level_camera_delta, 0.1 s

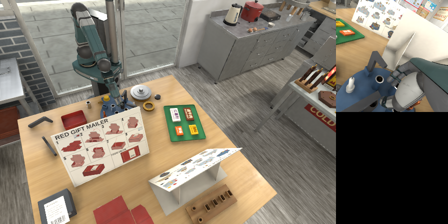R -188 892 808, 22 97 7, 28 0 -96, 36, tips 15 22 125, 23 72 126, 6 72 126. Base. Camera 1007, 10 76 64, 99 -13 0

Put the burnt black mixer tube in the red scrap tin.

R502505506500499500500t500499499i500500500m500500500 B500500500
